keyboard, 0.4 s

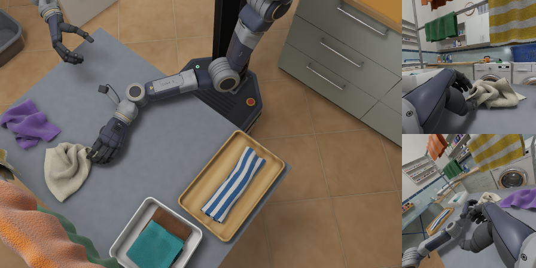R -370 919 663, 88 34 -32, -34 0 -94, 55, tips 15 12 124, 21 82 126, 4 81 126, -12 82 121, -28 85 110. L -352 1064 363, -66 58 -47, -7 58 81, 30, tips 15 -24 124, 21 -69 125, 4 -69 125, -12 -70 121, -28 -72 109. Base. Camera 1099, 0 93 37, 100 0 0

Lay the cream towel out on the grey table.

R> x1 L> r1 s1 x6 thumb 0 -4 0 index 0 3 0 middle 0 5 0 ring 0 4 0 little 0 5 0
